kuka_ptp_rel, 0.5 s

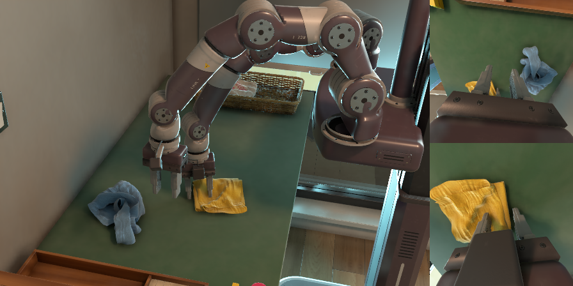R joints -37 87 -10 71 2 35 -74, 444 108 800, -6 -1 -100, 94 32 -6, 50. L joints 18 26 49 66 0 39 -113, 470 323 961, 0 0 -100, 100 -9 0, 39. Torso joints 801. Base. Camera 127 1312 1744, 19 -83 -53, -97 -24 2

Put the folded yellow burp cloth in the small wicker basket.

R: PTP_REL {A1 0.01, A2 0.56, A3 0.02, A4 -0.62, A5 0.00, A6 0.04, A7 0.00}
